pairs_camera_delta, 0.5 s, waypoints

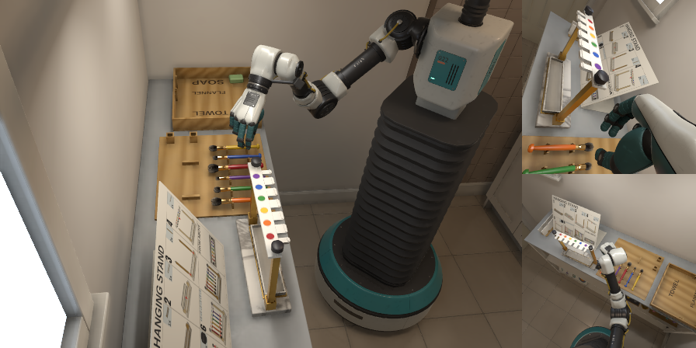R -35 -92 1248, -14 77 63, -36 55 -76, 24, tips 15 27 125, 24 66 125, 6 66 125, -10 40 67, -21 39 60. Base. Camera 1016, 6 -73 -68

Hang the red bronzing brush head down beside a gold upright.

position x=-25 y=+23 z=+180 rotation rx=+6.4 ry=-20.6 rz=-19.6 grip=+1 thumb thumb_x=+0 thumb_y=+0 thumb_z=+0 index index_x=+0 index_y=+0 index_z=+0 middle middle_x=+0 middle_y=+0 middle_z=+0 ring ring_x=+0 ring_y=+0 ring_z=-1 little little_x=+0 little_y=+0 little_z=+0 | base forward=+0 left=+0 turn_left=+0.0
